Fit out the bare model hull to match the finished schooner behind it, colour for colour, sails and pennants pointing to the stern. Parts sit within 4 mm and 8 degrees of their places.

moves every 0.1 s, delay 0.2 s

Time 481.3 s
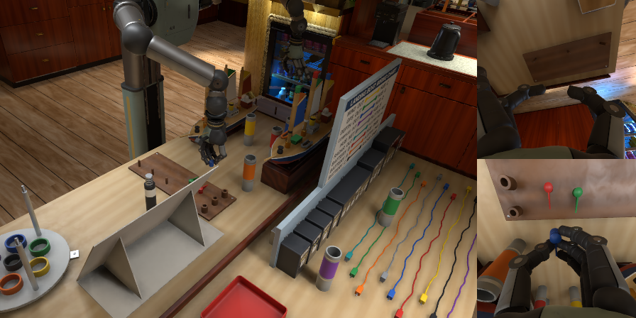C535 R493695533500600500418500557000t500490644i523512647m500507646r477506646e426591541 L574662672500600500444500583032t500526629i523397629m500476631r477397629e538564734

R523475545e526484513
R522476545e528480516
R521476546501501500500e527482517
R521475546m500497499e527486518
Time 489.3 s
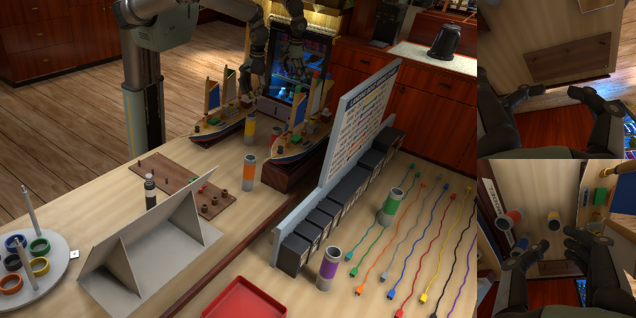C535 R526658601498600505419495558023t500479645i523519646m500519646r477520647e460557575 L574662672500600499444500583032t500526629i523397629m500476631r477397629e538564734

R488524454499500499500e490522477
R481525454e486526473
R476525457499501499500e482524473
R472525459e479524473
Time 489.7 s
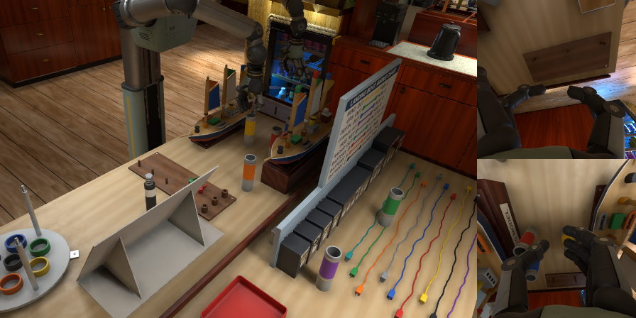C535 R523669580498600504419497558023t500479645i523519646m500519646r477520647e456565567 L574662672500600499444500583032t500526629i523397629m500476631r477397629e538564734

R468524462e475525473
R465524464499500500500
R463524466e470522477
R463523467499500499500
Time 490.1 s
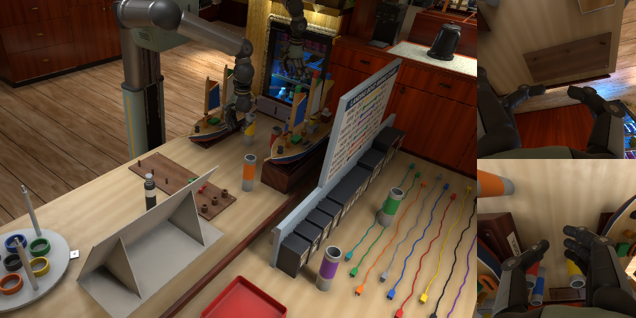C535 R511681562499600503419498559023t500479645i523519646m500519646r477520647e446574554 L574662672500600499444500583032t500526629i523397629m500476631r477397629e538564734

R462523466499501499500
R463523466499501500500e472516486
R464523466e471520487
R464524466499500500500
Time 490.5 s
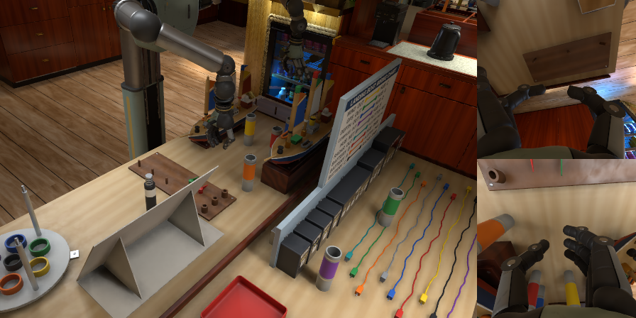C535 R496691547500600502420499560023t500479645i523519646m500519646r477520647e431582544 L574662672500600499444500583032t500526629i523397629m500476631r477397629e538564734

R466524467
R468524471e478520493
R476525479499501500500e487521496
R484523487e497515499
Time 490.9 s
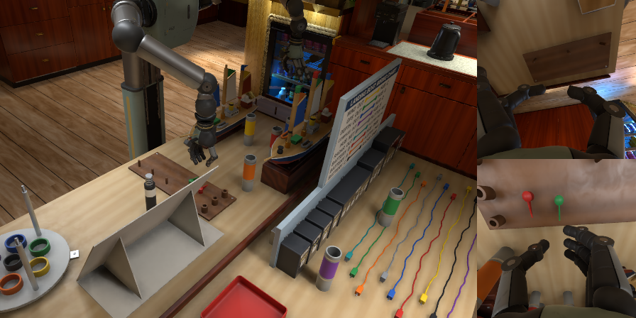C535 R481702532500600501420499560023t500479645i523519646m500519646r477520647e419589539 L574662672500600499444500583032t500526629i523397629m500476631r477397629e538564734

R494513495
hold
R499499502
hold
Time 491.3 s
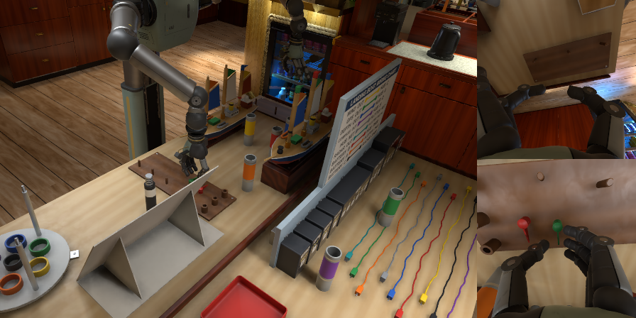C535 R475710526500600500420500560023t500479645i523519646m500519646r477520647e415596538 L574662672500600500444500583032t500526629i523397629m500476631r477397629e539564734

hold
hold
R500499501
R501499501
R501499502
